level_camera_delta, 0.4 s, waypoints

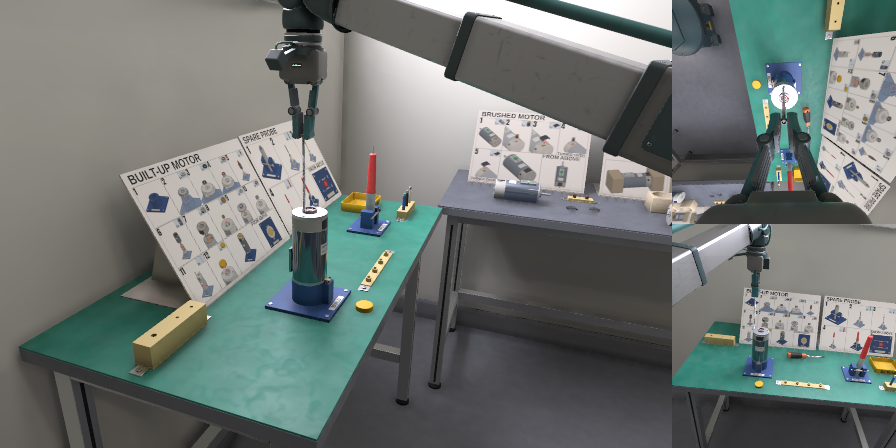R -54 141 851, 0 100 1, -94 0 35, 8. Base. Camera 500, 1 35 94, 100 -2 0

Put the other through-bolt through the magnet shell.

R500513501500500501492 B500500500
